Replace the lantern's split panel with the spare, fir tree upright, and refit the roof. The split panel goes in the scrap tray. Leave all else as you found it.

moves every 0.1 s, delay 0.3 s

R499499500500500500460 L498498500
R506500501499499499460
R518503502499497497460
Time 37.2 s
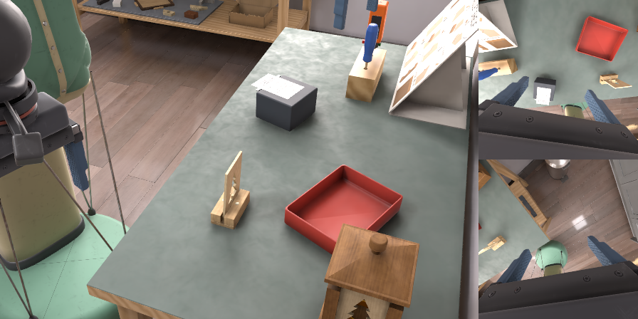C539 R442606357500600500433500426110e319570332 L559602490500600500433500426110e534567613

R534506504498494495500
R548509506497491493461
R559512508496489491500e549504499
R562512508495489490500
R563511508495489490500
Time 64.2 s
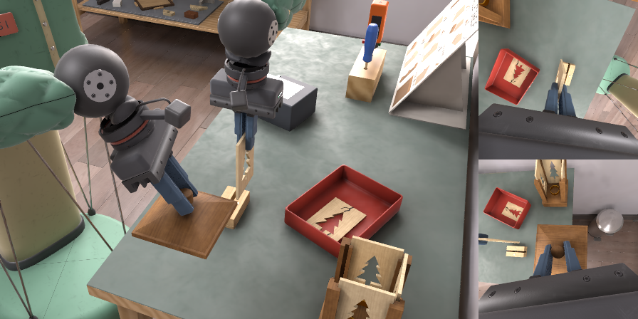C539 R484626381549587494488500401023e343583331 L508632421499600500407499537005e546568541

L531480453e489497454
L532479452e487497452
L531481452e486501452
L531481453e483500448
L528484458
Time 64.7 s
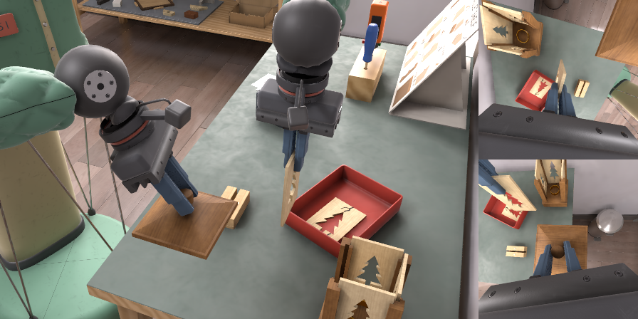C539 R484626381549587494489500401023e343583331 L526621394499600500407499537005e541564520

L523491467
L515502479
L508505491
hold
L500500502500500500500
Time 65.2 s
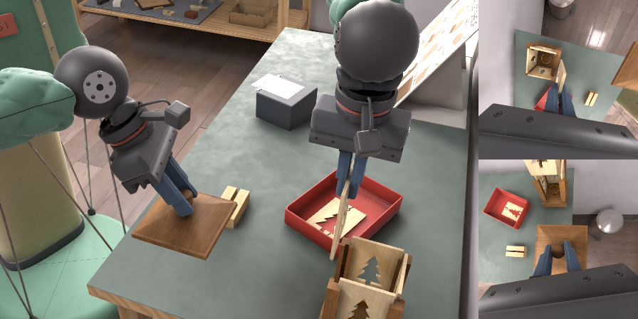C539 R484626381550587494489500401023e343582331 L539616374500600500407500537005e535564502

hold
hold
hold
hold
hold
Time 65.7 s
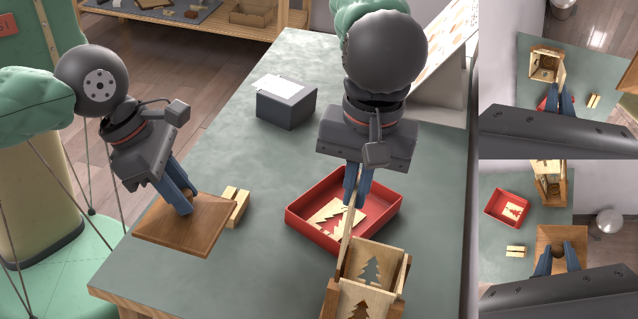C539 R484625381550587494489500401023e343582331 L540617373500600500407500537005e534564500

L500498503
L500498504
L500498503
hold
hold
L500507501
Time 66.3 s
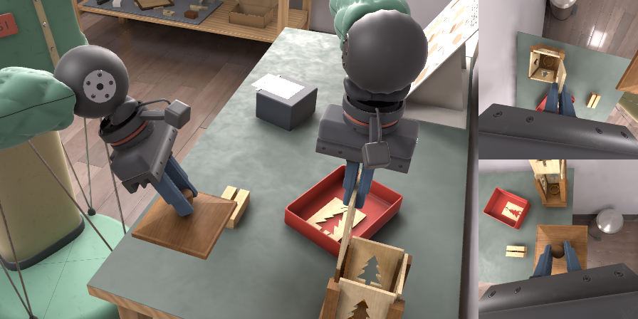C539 R484626381550587494489500401023e343582331 L540617373500600500407500537005e535564501

L500515501
L500517502e498511491
L500514502
L500515502
L500521502
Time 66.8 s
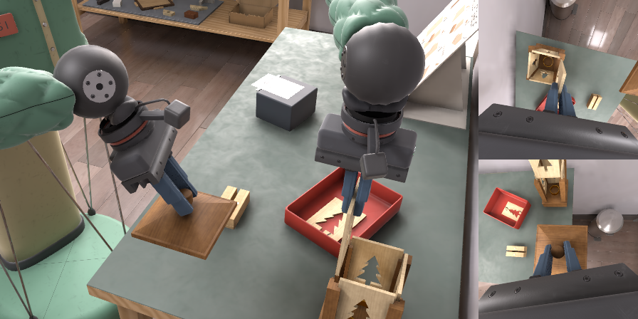C539 R484626381549587494489500401023e343582331 L540623373500600500407500537005e535567501

L500529501
L500536501e499524491
L500538502e498522489
L500534502
L499527502
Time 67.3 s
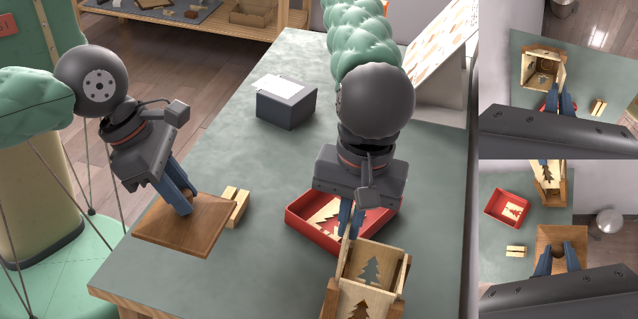C539 R484625381550587494489500401023e343582331 L540639373500600500407500537005e536574501

L500517501
L499509501
L500503502
L500499501
hold
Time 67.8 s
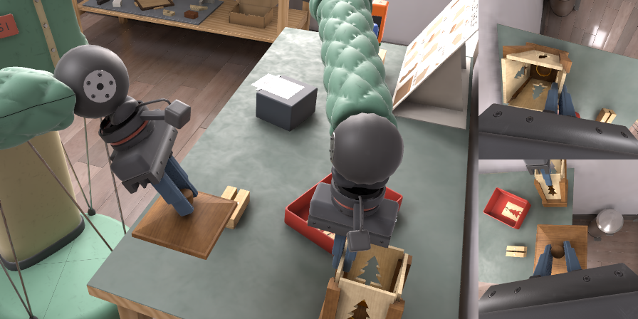C539 R484625381550587494489500401023e343583331 L540651373500600500407500537005e536580500

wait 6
L499498501500500500528
hold
hold
L500498501
hold
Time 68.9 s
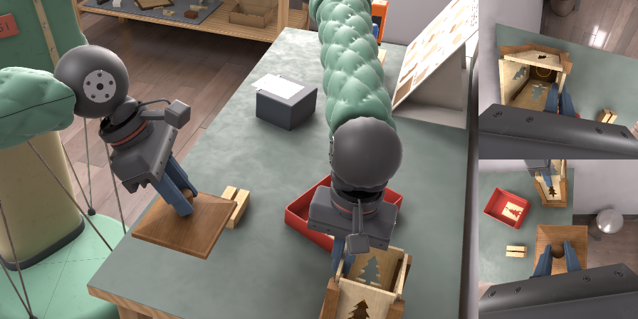C539 R484626381550587494489500401023e343583331 L540651373500600500407500537010e536580500

hold
hold
hold
L500487502
L500473503e497492495
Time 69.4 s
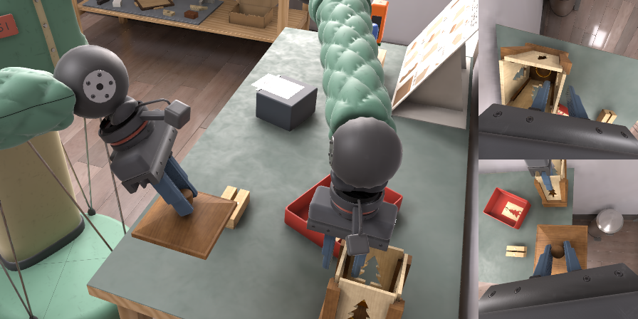C539 R484626381550587494489500401023e343583331 L540651373500600500407500537033e536580500

L500459508e498483499
R501498502 L500453516e501482507
R511499500 L502463536e509488526
R526497497 L505477554e516494545
R542499495 L506489564e517498552
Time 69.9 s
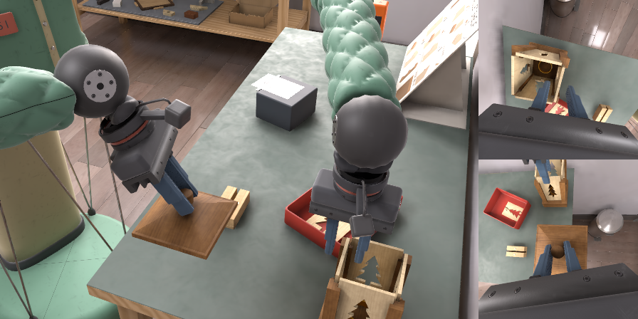C539 R484626381550587494489500401023e343582331 L540638375500600500407500537033e537572504

R554499492 L506493565e514499552
R561500490 L505494566
R563499489 L504493566
R563498489 L503493564e507504554
R563497488 L502493560e504503552
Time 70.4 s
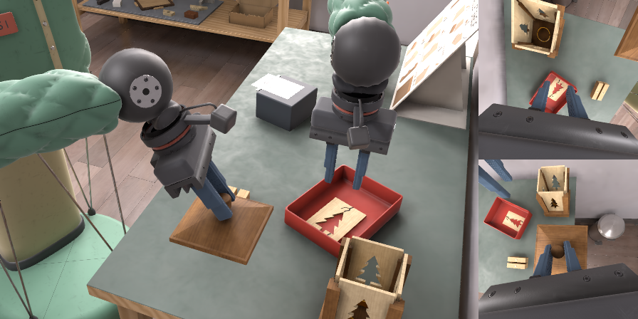C539 R505626377549587495489500401023e363583334 L542629405500600500407500537033e545568536

R562497489 L502494549e501503540
R558499489 L502496536
R545503490 L500497520
R531506492 L499498508
R514506495
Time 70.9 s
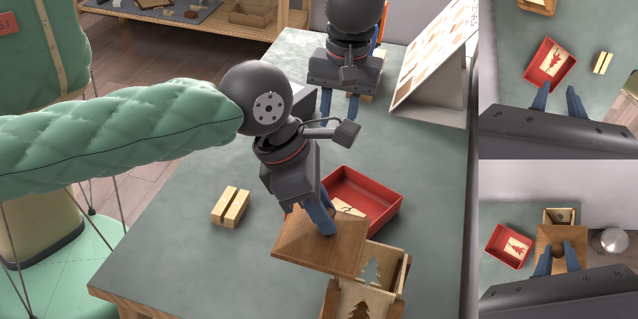C539 R540627372549587495489500401023e392584344 L544626435500600499407500537033e547568563

R502502498
hold
hold
R499498501
hold
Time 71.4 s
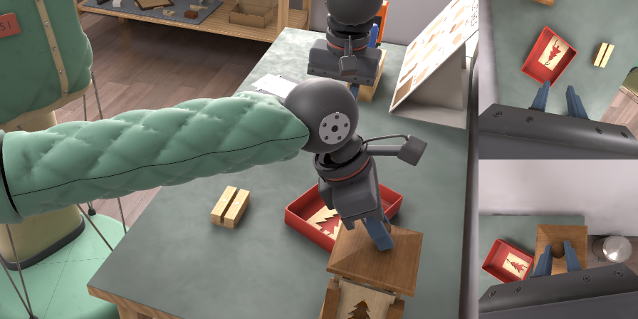C539 R552630369549587494489500401023e399585348 L544626439500600500407500537033e546569566

hold
L498498500
R497497499 L497498500
R496497498 L496498499
hold
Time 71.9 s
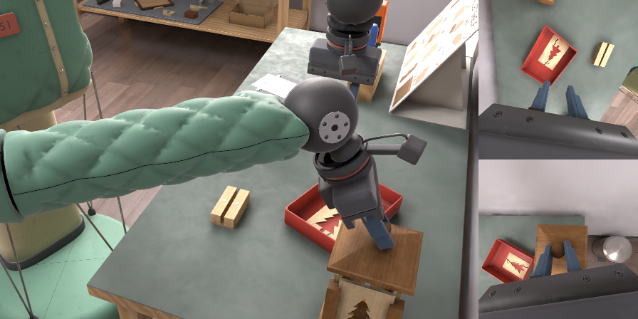C539 R552630369549587494489500401023e400586348 L545626439500600500407499537033e547569566

L498498499
R498498500
L498498500
R498498500
R499503500
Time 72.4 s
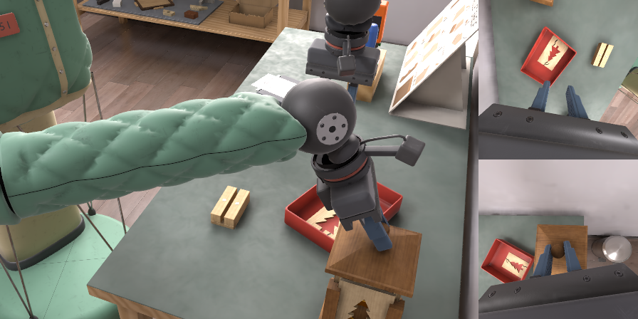C539 R551630369549587494489500401023e399586348 L544626438500600500407500537033e547569565

R499509501
R499511501
R499508500
R499505500
R498502500
hold
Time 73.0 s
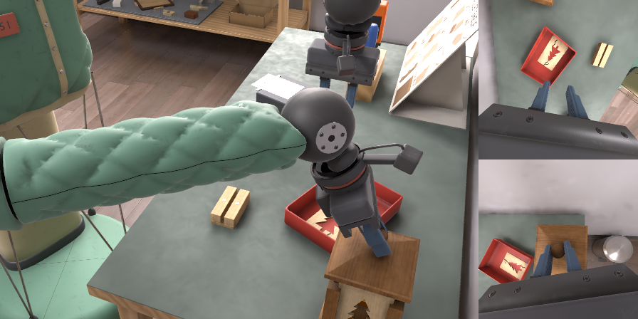C539 R552634369549587494489500401023e399588348 L544626438500600500407500537033e547569565

hold
hold
hold
R499499501500500500527
hold
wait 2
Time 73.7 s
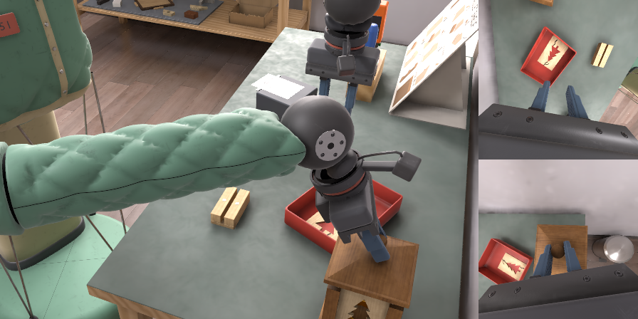C539 R552636369549587494489500401023e399588348 L544626438500600500407500537033e547569565

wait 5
R499498500
hold
hold
R490491502
R481483503
R470472503
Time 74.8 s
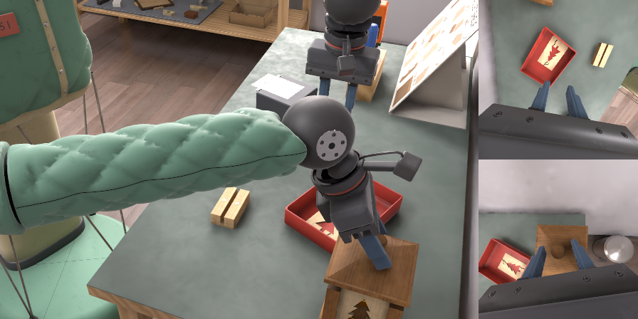C539 R552636369549587494489500401050e399588348 L544626438500600500407500537033e547569565

R462466504
R458462505
R460463505
R467468504
R475477504
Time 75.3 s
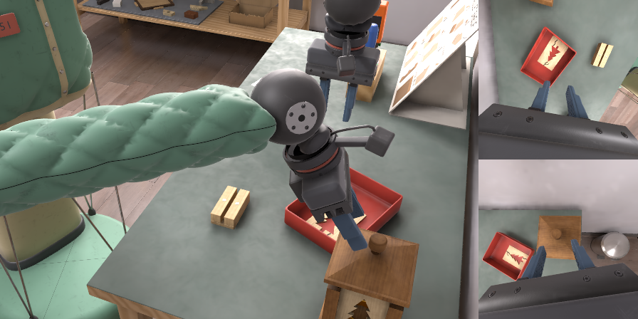C539 R538624371550587494488500401050e386582341 L544626438500600500407500537033e547569565

R486488503e496494499
R493494500e500499500
hold
hold
hold
